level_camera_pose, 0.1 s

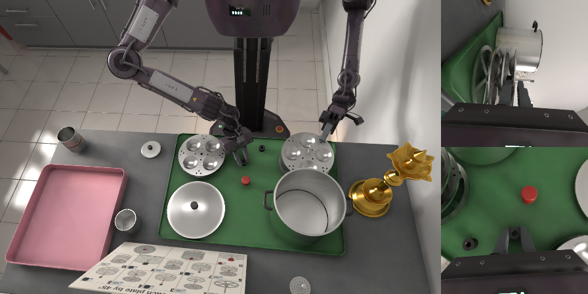R 15 975 470, 24 87 -43, -88 0 -48, 23. L 300 911 514, -53 0 -85, 0 -100 1, 11. Base. Camera 996, -6 88 48, 100 7 0
R504744368524587457412500452023 L575728378447500415500400501011 B500500500

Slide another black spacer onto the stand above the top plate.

R504743368524587457413500452012 L575728379
